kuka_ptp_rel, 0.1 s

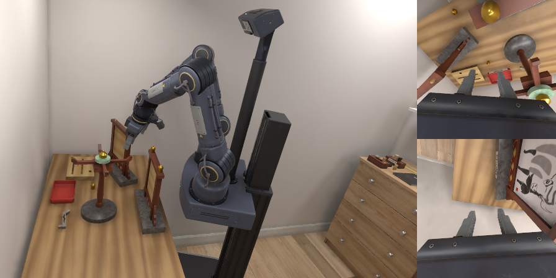R joints -27 25 -39 117 -14 23 50, 453 -273 197, 29 -6 -96, 71 68 17, 44. L joints -23 24 11 112 -37 44 52, 421 35 269, 27 -10 -96, 9 99 -8, 44. Torso joints 570. Base. Camera 169 1124 817, -6 -92 -39, -98 -2 20

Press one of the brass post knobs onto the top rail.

R: PTP_REL {A1 2.43, A2 1.89, A3 1.21, A4 0.55, A5 0.66, A6 -2.90, A7 -1.02}
L: PTP_REL {A1 -1.13, A2 4.17, A3 -2.16, A4 -2.39, A5 -1.36, A6 -1.47, A7 4.39}
